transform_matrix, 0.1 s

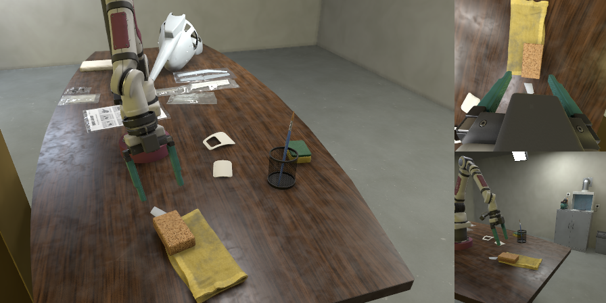R 17 -408 131, 15 -24 -96, -96 -25 -9, 80. Camera -9 -1053 603, 23 82 -52, 96 -27 0
matrix: 0.219 -0.964 0.152 0.017 -0.937 -0.251 -0.244 -0.408 0.273 -0.090 -0.958 0.131; gripper: 0.080

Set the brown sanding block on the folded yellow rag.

done
